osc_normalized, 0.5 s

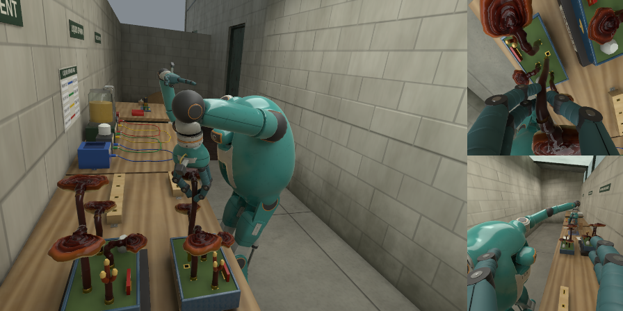R 302 -248 489, -18 98 -7, 98 18 2, 126, tips 0 -75 146, 12 74 147, -12 74 147. L 445 570 284, -14 -15 -98, 81 -59 -2, 3, tips 0 9 145, 12 -14 146, -12 -8 147. Base. Camera 634 1211 616, -40 -86 -31, -92 39 10

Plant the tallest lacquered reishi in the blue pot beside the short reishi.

[0.000, 0.000, 0.000, 0.000, 0.000, 0.000, -1.00, 0.000, 0.000, 0.000, 0.000, 0.000, 0.000, 0.000, 0.000, 0.000, 0.005, 0.014, -0.007, -0.006, -0.001, 0.007, 1.00, 0.000, 0.000, 0.000, 0.000, 0.000, 0.000, 0.000, 0.000, 0.000, 0.000, 0.000, 0.000]
